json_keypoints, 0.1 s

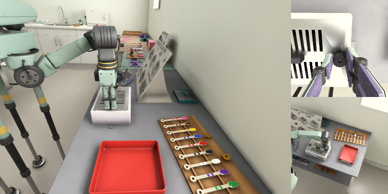R 659 -120 98, 1 0 -100, 17 -98 0, 23. Base. Camera 830 -599 415, -6 86 -50, 99 10 5
{"arm": {"points": [658.7, -120.1, 218.0, 655.6, -99.0, 98.0, 663.1, -141.3, 98.0]}, "base": [0.0, 0.0, 0.000]}

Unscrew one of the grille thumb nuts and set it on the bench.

{"arm": {"points": [657.7, -119.7, 220.5, 646.8, -106.2, 100.5, 667.8, -133.4, 100.5]}, "base": [0.0, -0.1, 0.000]}
